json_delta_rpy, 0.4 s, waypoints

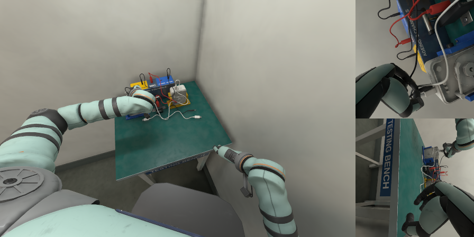R 353 -110 861, 49 -12 -86, 36 93 7, 12, tips 15 22 91, 15 57 92, 5 36 62. L 501 369 951, 4 88 -48, -100 2 -5, 0, tips 14 -32 91, 16 -45 93, 6 -38 53. Base. Head 14 49. Camera 120 19 1380, 56 16 -81, 24 -97 -2

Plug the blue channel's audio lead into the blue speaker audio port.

{"right": {"position": {"x": 0.0, "y": -0.1, "z": 0.0}, "thumb": {"thumb_x": 0.0, "thumb_y": -0.2, "thumb_z": 0.0}, "index": {"index_x": 0.0, "index_y": -0.3, "index_z": -0.1}, "middle": {"middle_x": -0.8, "middle_y": 0.1, "middle_z": 0.3}}, "left": {"position": {"x": -1.1, "y": 0.9, "z": -15.2}, "rotation": {"roll": 0.2, "pitch": 0.2, "yaw": -0.1}, "thumb": {"thumb_x": 4.0, "thumb_y": -20.4, "thumb_z": -14.4}, "index": {"index_x": 5.0, "index_y": 19.6, "index_z": -16.5}, "middle": {"middle_x": 0.0, "middle_y": 0.0, "middle_z": 0.1}}, "base": {"forward": 0.0, "left": -0.1, "turn_left": 0.0}}
